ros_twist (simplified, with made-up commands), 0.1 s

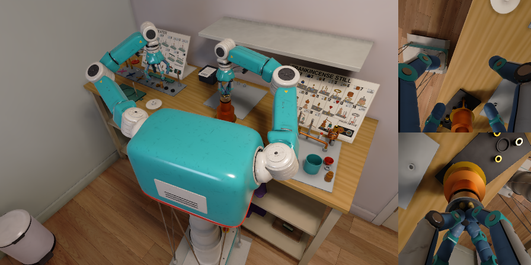R 442 48 1118, 0 -1 -100, -92 38 0, 5, tips 0 -8 123, 10 0 123, 0 10 124, -9 0 123. L 394 382 1177, 0 0 -100, 57 82 0, 80, tips 0 47 123, 47 0 123, 0 -46 123, -47 0 123. Base. Camera -469 -287 1798, 63 35 -70, 41 -91 -8

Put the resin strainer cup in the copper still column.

right_twist: {linear: {x: -0.001, y: 0.000, z: -0.024}, angular: {x: 0.00, y: 0.00, z: 0.00}}
right_gripper: {position: 0.000}
right_thumb: {thumb_x: 0.000, thumb_y: 0.000, thumb_z: 0.000}
right_index: {index_x: 0.000, index_y: 0.000, index_z: 0.000}
right_middle: {middle_x: 0.000, middle_y: 0.000, middle_z: 0.000}
right_ring: {ring_x: 0.000, ring_y: 0.000, ring_z: 0.000}
left_twist: {linear: {x: 0.000, y: 0.000, z: 0.000}, angular: {x: 0.00, y: 0.00, z: 0.00}}
left_gripper: {position: 0.080}
left_thumb: {thumb_x: 0.000, thumb_y: 0.000, thumb_z: 0.000}
left_index: {index_x: 0.000, index_y: 0.000, index_z: 0.000}
left_middle: {middle_x: 0.000, middle_y: 0.000, middle_z: 0.000}
left_ring: {ring_x: 0.000, ring_y: 0.000, ring_z: 0.000}
cmd_vel: {linear: {x: 0.000, y: 0.000}, angular: {z: 0.00}}
